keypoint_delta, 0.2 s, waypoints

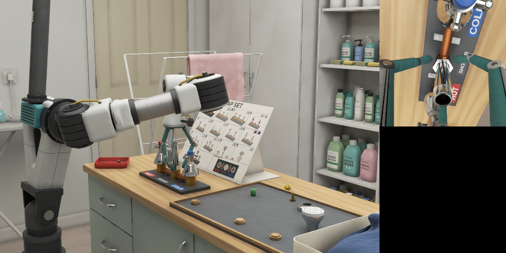R -56 490 1870, 0 100 0, -97 0 -24, 46, tips 0 -30 199, 25 15 199, -26 15 200. Base. Camera 1430, 0 18 98, 100 1 0

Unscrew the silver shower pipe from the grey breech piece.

R500499500500500451502500548t500499500i499500500m500500500 B500500500
